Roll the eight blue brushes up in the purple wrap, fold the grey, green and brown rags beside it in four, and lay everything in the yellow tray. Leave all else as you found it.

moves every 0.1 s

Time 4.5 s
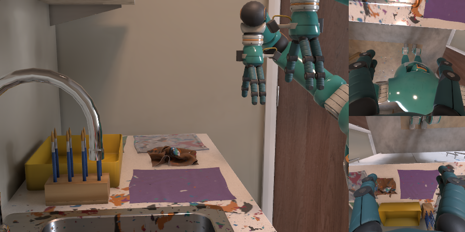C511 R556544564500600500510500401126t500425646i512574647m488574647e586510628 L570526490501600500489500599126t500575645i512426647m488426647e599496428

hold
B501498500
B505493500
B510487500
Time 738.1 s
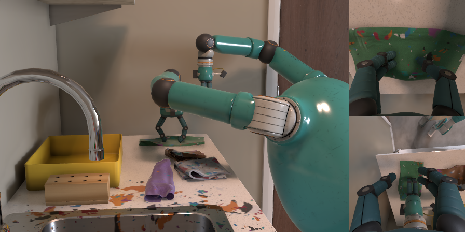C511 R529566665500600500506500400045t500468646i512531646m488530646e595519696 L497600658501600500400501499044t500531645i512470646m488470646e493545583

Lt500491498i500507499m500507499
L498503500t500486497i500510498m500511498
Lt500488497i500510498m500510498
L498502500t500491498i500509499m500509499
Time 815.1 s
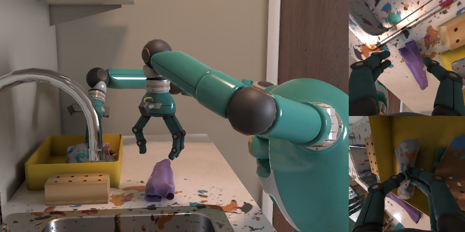C511 R436581564498581441485558580005t500489644i512511645m488511645e499542639 L490571507500600500411500545069t500544645i512457647m488457647e537537455

R500504502
R499506504500501499500
R500506504
R500507504501500499500
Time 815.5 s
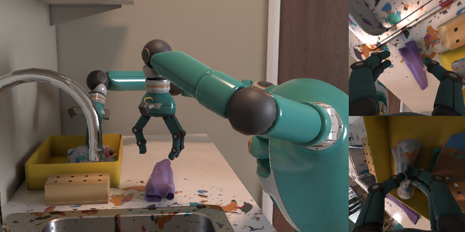C511 R436583566499581441486558580005t500489644i512511645m488511645e499543641 L490571507500600500411500545069t500544645i512457647m488457647e537537455

R500508504
R500508503501500500500
R500507503501500500500
R500507501501500499500
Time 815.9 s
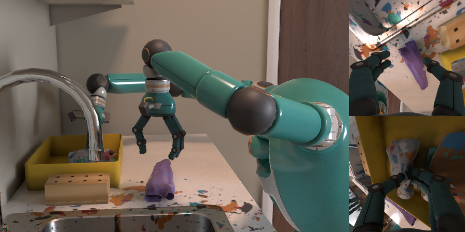C511 R436587567499582442486557581005t500489644i512511645m488511645e499544641 L490571507500600500411500545069t500544645i512457647m488457647e537537455

R500508499502500499500
R501509497
R501508497502500500500
R501507498503501499500
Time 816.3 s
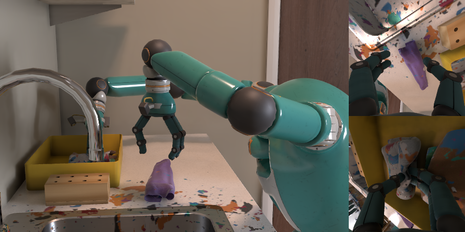C511 R436590566500583445487555583005t500489644i512511645m488511645e498546640 L490571507500600500411500545069t500544645i512457647m488457647e537537455

R501506497503501499500
R500506496503500500500
R500506496504500500500
R501505496505500500500
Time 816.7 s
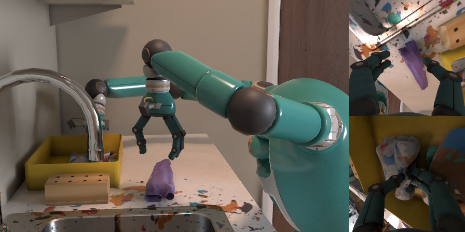C511 R436593565500586449487550586004t500489644i512511645m488511645e498546636 L490571507500600500411500545069t500544645i512457647m488457647e537537455

R501504496505500500500
R500503496504500499500
R500503497503501499500
hold
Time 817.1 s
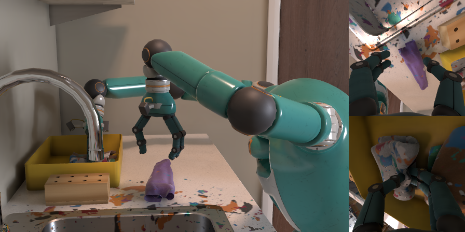C511 R436594564500589454488545588004t500489644i512511645m488511645e498545632 L490571507500600500411500545069t500544645i512457647m488457647e537537455

hold
hold
R499500502
R499498504501500500500
R499496507502500500500
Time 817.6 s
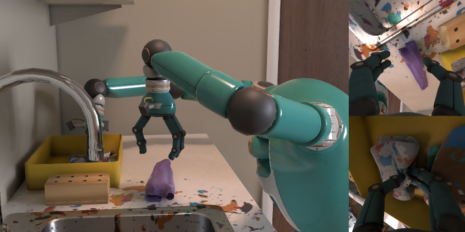C511 R436594564500589455488545589004t500489644i512511645m488511645e498545632 L490571507500600500411500545069t500544645i512457647m488457647e537537455

R499495508502500501500
R499495508502500501500
R499495506t500510496
R499495503503500500500t500506497i500496498m500495498
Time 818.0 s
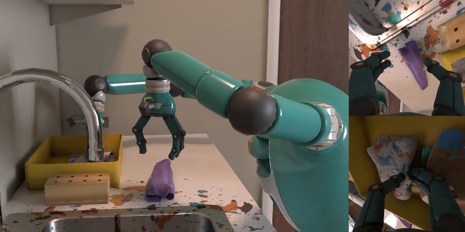C511 R436592568500590457488542590004t500489644i512511646m488511646e498543633 L490571507500600500411500545069t500544645i512457647m488457647e537537455

R500496501504500501500t500498500i500502500m500501500
R501496500504500501500t500489501i500509501m500509501
R500497501504500501500t500492501i500506501m500506501
R500496501505500501500t500486501i500512501m500513501
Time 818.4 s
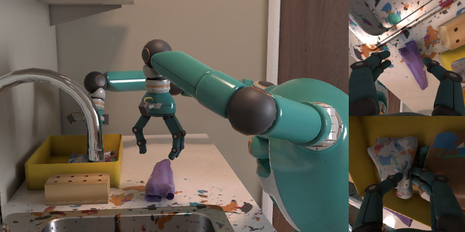C511 R436590568498593463488537592018t500481645i512517646m488517646e499541631 L490571507500600500411500545069t500544645i512457647m488457647e537537455

R500495501505501501500t500495500i500505500m500505500
R500495501505501501500t500491500i500510500m500510500
R500495502504500501500t500497500i500504500m500504500
R499492502504500502500t500492500i500508500m500508500e503489495
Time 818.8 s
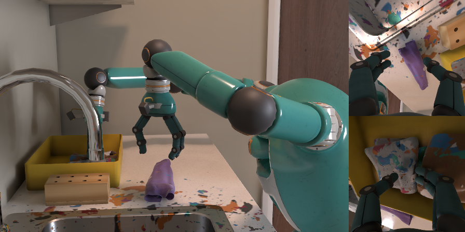C511 R436588569497595469488530595037t500472645i512526647m488526647e499539628 L490571507500600500411500545069t500544645i512457647m488457647e537537455

R499491503504500502500t500497500i500504500m500504500
R500489504504500502500t500495500i500505500m500505500
R501488506503500502500
R502484506502500502500
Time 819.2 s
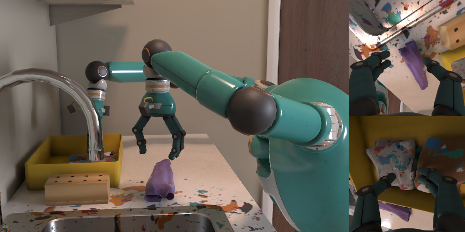C511 R436583571494597475487524596047t500467645i512532647m488532647e501534628 L490571507500600500411500545069t500544645i512457647m488457647e537537455

R504482506502500502500
R505481505502501503500i500501500
R505479504502501503500
R506479503501500503500
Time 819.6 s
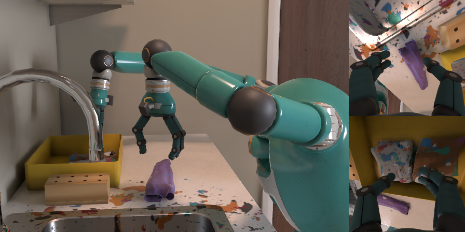C511 R438575573489597478487521597049t500466645i512533647m488532647e502529631 L490571507500600500411500545069t500544645i512457647m488457647e537537455

R505481502500500503500
R503489501
R501496500
hold
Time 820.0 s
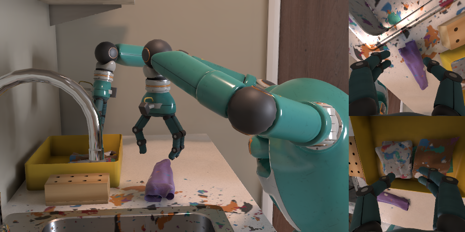C511 R439569574487597478487520597049t500466645i512533647m488532647e503525634 L490571507500600500411500545069t500544645i512457647m488457647e537537455

hold
R505500499501494500500t500496500i500504500m500504500 L500501500500498500500t500504500i500496500m500496500
R509500499503488500500t500492500i500508500m500508500 L500502501500496500500t500508500i500492500m500492500e502495500
R512501499504486499500i500507500 L500503501500495500500e502495500
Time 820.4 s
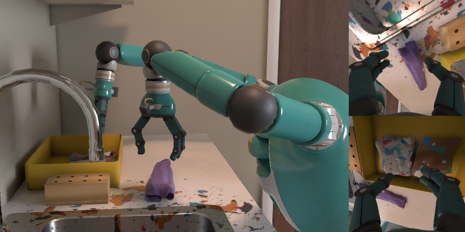C511 R442569574489597479475518595059t500461645i512538647m488537647e503525634 L490571508500600500409500542080t500549645i512452647m488452647e537536455

R515501498504486499500 L500504501500495500500e503496499
R517501498503486499500 L500505500500495500500
R518499498503486500500 L500504501500495500500
R520499498504486500500e503492504 L501505501500495500500
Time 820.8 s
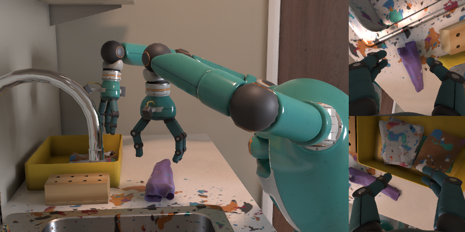C511 R449570573494598483456513589064t500459645i512540647m488540647e504524635 L490573508500600500406500534085t500551645i512450647m488450647e538535455

R521501497504486499500 L501506501500495500500
R521501497503486499500 L500505501500495500500
R521501497503486499500 L500506501500495500500
R520500497504486499500 L500506501500495500500
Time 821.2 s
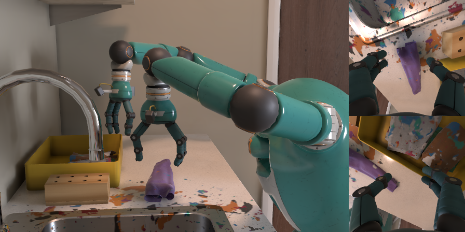C511 R459570572498599487438509578064t500458645i512540647m488540647e505522637 L490576509500600500404500527085t500551645i512450647m488450647e538536454

R521500497504486499500 L500506501500495500500
R520501497503486499500 L500505501500496500500
R518501498503486499500t500496500i500504500m500504500 L500505501500496500500t500503500i500497500m500497500
R517503498503487500500t500495500i500505500m500505500 L500506501500495500500t500505500i500495500m500495500
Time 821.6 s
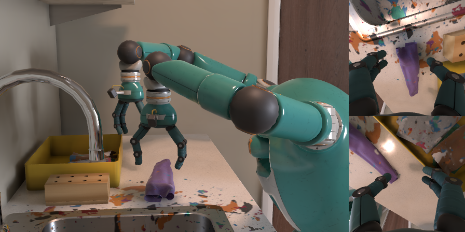C511 R467570571501600493423505563068t500457645i512542647m488542647e505521638 L490578509500600500402500520088t500553645i512448647m488448647e538536454

R516505497502487500500m500505500e502497502 L500507501500495500500
R516508498501487500500 L501507501500496500500
R516509498501487500500 L501507501500496500500
R515510498501487500500 L500508501500496500500
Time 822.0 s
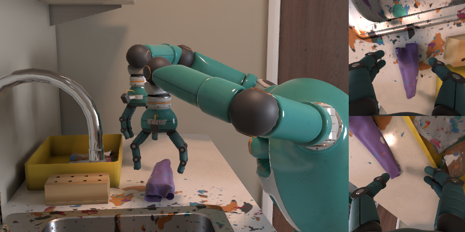C511 R474574570501600495411504546074t500454645i512545647m488545647e506521639 L490581509500600500401500514094t500556645i512445647m488445647e538537454

R515511497501487501500 L500508501500496500500
R516512497501487501500 L500508501500496500500
R516511498501487500500 L501508501500496500500
R514511498501488500500 L501508502500496500500
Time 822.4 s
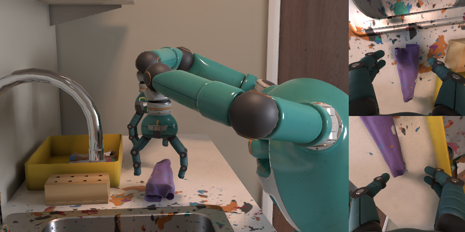C511 R481579569501600497404502528074t500454645i512545647m488545647e505523640 L491585510500600500400500507094t500556645i512445647m488445647e538539454

R513511498501488500500 L500507501500496500500
R513510498501487500500 L500507501500496500500
R511509498501487501500e500500500 L500506501500496500500
R509508498501487501500 L500505501500495500500
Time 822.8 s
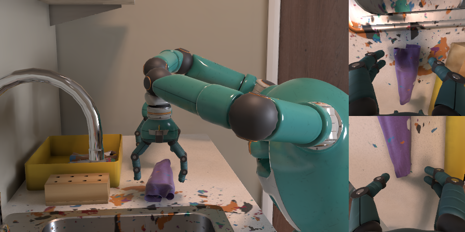C511 R486583568500600499400500509074t500454645i512545647m488545647e504524640 L490588510500600500400500501094t500556645i512445647m488445647e537540454

R508506499501488500500 L501504501500496500500
R505503500501493500500 L501503500500498500500
hold
R500500500
R499500500500500500500
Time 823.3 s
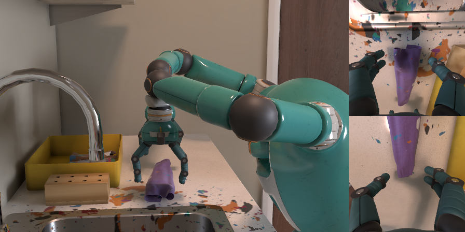C511 R488584568500600500400500500074t500454645i512545647m488545647e504524640 L491589510500600500400500498094t500556645i512445647m488445647e538540453

hold
R500500500t500503500i500497500m500497500 Lt500498500i500502500m500502500
R501502500500500499500t500504500m500498500 L499501500
R501504500500500498500t500503500m500497500 L499503501
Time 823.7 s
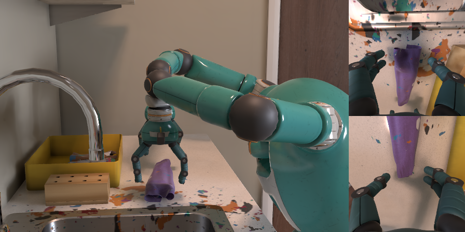C511 R488585568501600500400501500070t500456645i512543647m488544647e504525640 L491589510500600500400500498091t500555645i512446647m488446647e538540453

R500506500500500497500t500504500i500497500m500497500 L500506501
R500507500500500496500t500500501i500499500m500499500 L500507501500499500500
R500508500500500496500t500499500 L499507500
R500508500500500496500i500501500 L499508500
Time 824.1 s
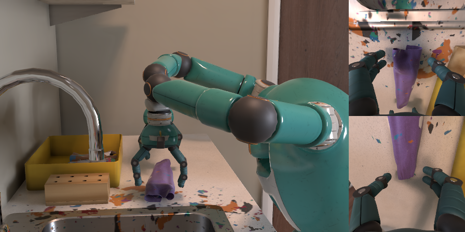C511 R488588568506600500400506500067t500457646i512541647m488542647e503527639 L490592511500600500400500497091t500554645i512447647m488447647e537541453

R500509500500500496500 L500509501
R501509500500500496500 L500509502
R501509501500500495500 L500508501
R500509501500500495500 L500508500500499500500
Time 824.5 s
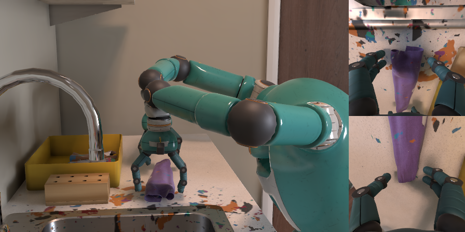C511 R488592568513599500401513500068t500457645i512542647m488542647e502531639 L490595511500600500400500497091t500554645i512447647m488447647e537543453

R500508500500500496500 L499508500
R500507500500500497500 L499507501
R500506500500500497500 L500506501
R500505500 L500504501
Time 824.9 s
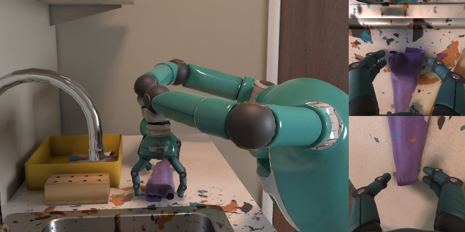C511 R489595568518598500402518500068t500457645i512542647m488542647e501534638 L490599511500600500400500496091t500554645i512447647m488447647e536544453

R501502500500500499500 L500502500
hold
R500500500
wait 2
R500501500 L500501500
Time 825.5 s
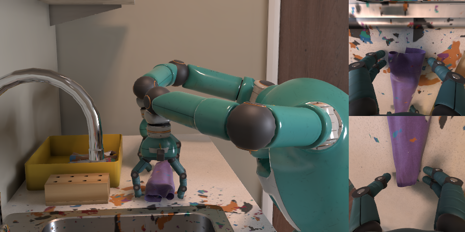C511 R489596568519598500402519500068t500457645i512542647m488542647e501534638 L490599512500600500400500496091t500554645i512447647m488447647e536544453

R500502500 L500502500
R501502500 L500502500
R501502500 L500502500
R500502500 L500502500
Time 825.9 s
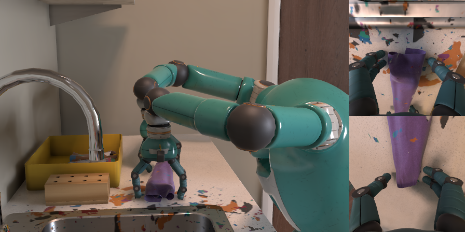C511 R489596568519598500402519500068t500457645i512542647m488542647e500535638 L490600511500600500400500496091t500554645i512447647m488447647e536544453

R500502500t500501500i500499500 L500503500
R500502500t500505500i500497500m500497500 Lt500496501i500503500m500504500
R500503500t500509499i500494499m500494499 Lt500491501i500507501m500507501
Rt500513498i500490499m500489499 L499502500t500486500i500511500m500511500
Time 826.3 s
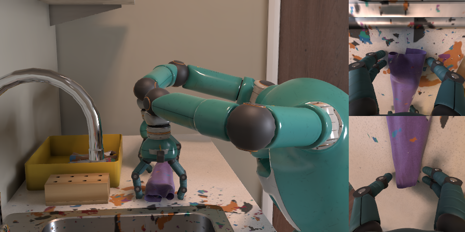C511 R489597568519598500402519500062t500461645i512539646m488540646e500535638 L490600512501600500400501496086t500550646i512448646m488448646e536545453

Rt500499500i500499500m500499500 Lt500486499i500513500m500514500
Ri500503501 Lt500488499i500513500m500513500
Ri500505501m500505501 Lt500494500i500508500m500508500
Ri500506501m500505501 Lt500498500i500508500m500507500
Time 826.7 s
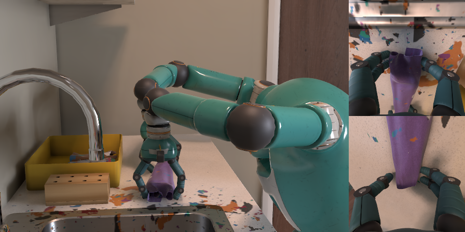C511 R489597568519598500402519500058t500461645i512536646m488537646e500535638 L490600512501600500400501496060t500536645i512459646m488460647e536545453

L499501499t500503500i500503500m500503500
R499502500i500506500 L499502499t500502500i500503500m500503500
Rt500501500i500504500
Lt500503500i500499500m500499500
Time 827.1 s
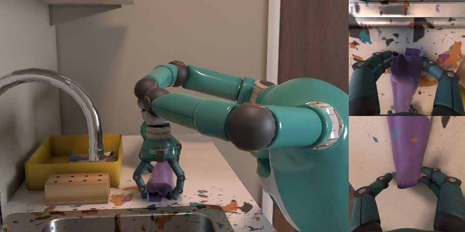C511 R489597568519598500402519500060t500461645i512538646m488538646e500535638 L490600512500600500400500496059t500538645i512462646m488462646e536545453

Ri500503501m500503501 Lt500507500i500494500m500494500
Lt500510500i500491500m500491500
Lt500508500i500491500m500490500
Li500492500m500491500
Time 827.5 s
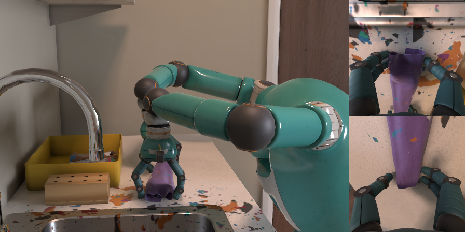C511 R489597568519598500402519500059t500461645i512538647m488537647e500535638 L490600511500600500400500496074t500547645i512456646m488456646e536545453

Li500493500m500493500
R499502500i500503500 Lm500495500
Ri500501500m500501500 Lt500498500i500500501m500500501
Rt500504500i500497500m500497500 Lt500494500i500505500m500505500
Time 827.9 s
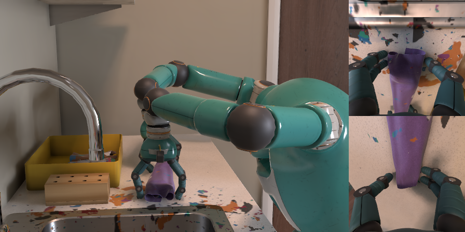C511 R489597568519598500402519500059t500461645i512538647m488537647e500535638 L490600511500600500400500496080t500548645i512452646m488451646e536545453

Rt500509499i500493499m500494499 Lt500491500i500509500m500509500
Rt500513498i500489499m500490499 L500502500t500487499i500512500m500512500
Rt500512498i500490499m500489499 Lt500488499i500512500m500512500
R500501500t500497501i500501501m500501501 Lt500503500i500501500m500502500
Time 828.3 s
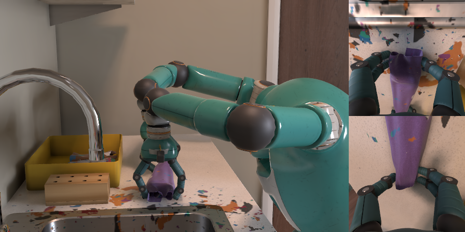C511 R489597568519598500402519500038t500473644i512529646m488528646e500535638 L490600512501600500400501496057t500535645i512461646m488460646e536545453

R500501500
R500501500 Li500496501m500497501
Ri500504500m500505500 Lm500497501
Ri500505500m500505500 Li500497501
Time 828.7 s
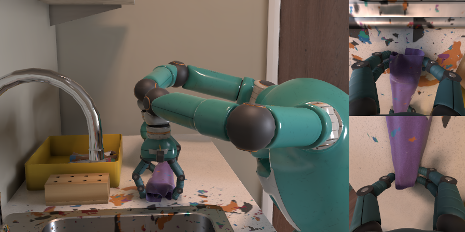C511 R489597568519598500402519500046t500467645i512530646m488530646e500535638 L490600512500600500400500496064t500542645i512460647m488460647e536545453

R499502500t500501500i500503500m500504500 Lt500499500i500500501m500500501
Ri500502501m500503501 Lm500500501
Rm500502501 Lt500497500i500502500m500502500
R500503500t500506499i500497500m500497500 Lt500494500i500504499m500504499
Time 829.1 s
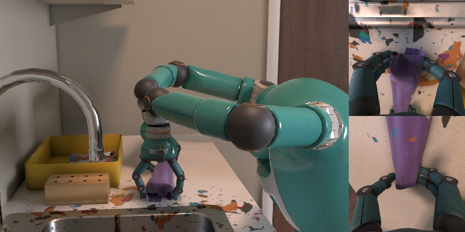C511 R489597568519598500402519500046t500468645i512531646m488531646e500535638 L490600512500600500400500496063t500541645i512461647m488461647e536545453

Rt500512498i500492499m500492499 Lt500488499i500509499m500509499
R500502500t500514496i500489498m500489498 Lt500485497i500513498m500513498
Rt500510497i500490498m500490498 Lt500488498m500512499
Rt500504500i500494500m500494500 Lt500494499i500508499
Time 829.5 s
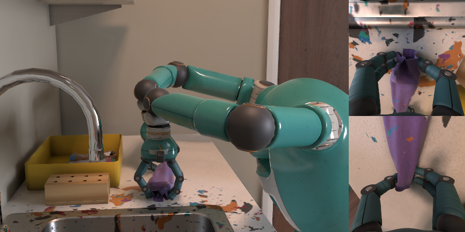C511 R489598568519598500402519500023t500481642i512522645m488521645e500536638 L490600512500600500400500496037t500526643i512472645m488472645e536545453

R500501500t500500502i500498501m500498501 Lt500498501i500504500
R500502500t500498502m500500501 Lt500500502i500502501
R500502500m500500501 Lt500501501m500502501
R500503500t500499501i500500501 L499502500t500501501
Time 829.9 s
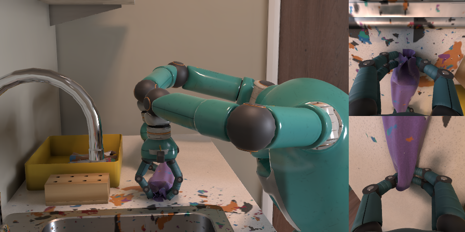C511 R489598568519598500402519500022t500481644i512520645m488519645e500536638 L490600512500600500400500496032t500524644i512475645m488475645e536545453

Rt500499501m500501501
R500502500i500501501
Lt500501500
Rt500498500i500503501m500503501 L500502500t500503501i500498501m500499501
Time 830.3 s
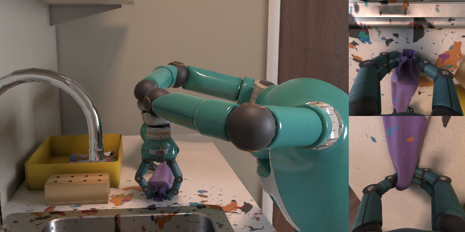C511 R489598568519598500402519500022t500480645i512519646m488519646e500536638 L490600512500600500400500496033t500525645i512475646m488475646e536545453

Rt500495500i500505501m500506501 Lt500506501i500495501m500495501
Rt500493500i500507501m500508501 Lt500508501i500492501m500492501
Ri500508501m500508501 Lt500508500i500492501m500492501
Ri500508501m500509501 L500502500t500506500i500492501m500492501
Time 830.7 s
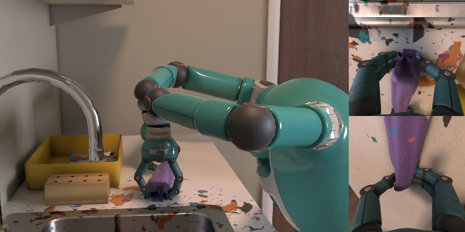C511 R489598568519598500402519500031t500473645i512521645m488521645e500536638 L490600512500600500400500496044t500532646i512471646m488471646e536545453

Ri500509502m500509502 Li500492501m500492501
R499502500i500509502m500509502 L500502500t500501500
Ri500505502m500505502 Li500498500m500498500
Rt500504499i500499500m500499500 Lt500494499i500504500m500504500
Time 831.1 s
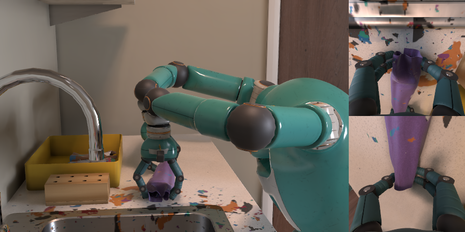C511 R489598568519598500402519500035t500472645i512524646m488524646e500536638 L490600512500600500400500496051t500535646i512467646m488467646e536545453

Rt500509498i500494499m500495499 Lt500488498i500509499m500509499
Rt500512497i500492498m500492498 Lt500484497i500513498m500513498
Rt500511497i500491498m500491498 Lt500487497i500513498m500513498
Ri500494499m500494499
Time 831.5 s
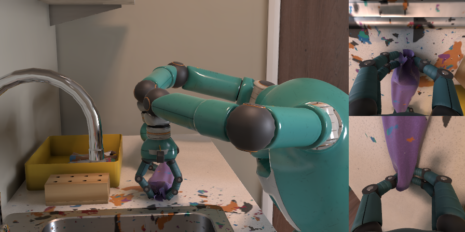C511 R489599568519598500402519500016t500484642i512517644m488517644e500536638 L490600512500600500400500496025t500520643i512478645m488478645e536545453

Rt500501501i500497501m500497501 Lt500498500i500504500m500505500
R500501500t500498502i500500501m500500501 L500501500t500501502i500501501m500502501
R500502500t500497502m500501501 Lt500503502m500500501
Ri500501501m500501501 L500502500
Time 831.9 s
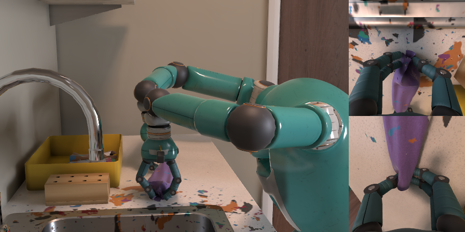C511 R489599568519598500402519500014t500484643i512515645m488514645e500536638 L490600512500600500400500496020t500519644i512482645m488483645e536545453

Rt500498501m500502501 Lt500502501i500499501m500499501
Rt500498501i500502501
Rt500498501i500502501m500502501 Lt500502501
Rt500498501i500503502m500503502 Lt500503501i500497501m500497501
